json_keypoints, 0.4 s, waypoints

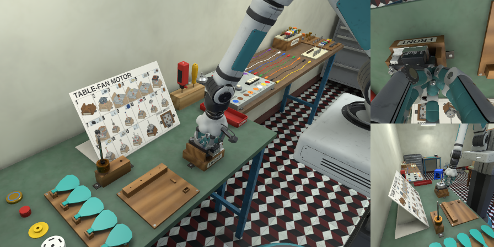R 474 149 121, 17 -12 -98, 88 46 10, 0, tips 0 -6 145, 6 -2 147, 4 7 147, -5 8 144, -7 -2 147. Base. Camera 4 819 761, 54 -62 -57, -74 -68 4
{"arm": {"points": [452.6, 163.5, 238.1, 464.7, 143.9, 119.9, 482.4, 153.1, 121.9], "thumb": [0.0, -6.2, 145.5], "index": [6.3, -1.9, 146.7], "middle": [4.0, 7.4, 146.6], "ring": [-5.0, 7.7, 144.4], "little": [-7.4, -2.1, 146.7]}, "base": [0.0, 0.0, 0.000]}

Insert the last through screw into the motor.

{"arm": {"points": [453.4, 163.4, 235.7, 465.4, 143.7, 117.5, 483.1, 152.9, 119.5], "thumb": [0.0, 1.0, 141.1], "index": [-1.6, 1.1, 141.8], "middle": [-3.2, 0.2, 140.6], "ring": [2.0, -2.1, 136.6], "little": [6.8, 1.6, 137.7]}}
